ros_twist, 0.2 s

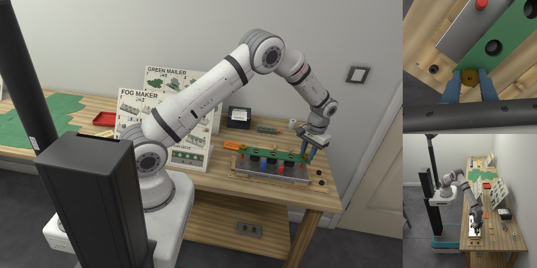R 420 -519 99, 0 0 -100, 70 72 0, 27. Base. Camera -433 -248 734, 81 15 -57, 20 -98 3

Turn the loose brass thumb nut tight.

twist: {linear: {x: 0.000, y: 0.000, z: 0.000}, angular: {x: 0.00, y: 0.00, z: 0.00}}
gripper: {position: 0.042}
cmd_vel: {linear: {x: 0.000, y: 0.000}, angular: {z: 0.00}}
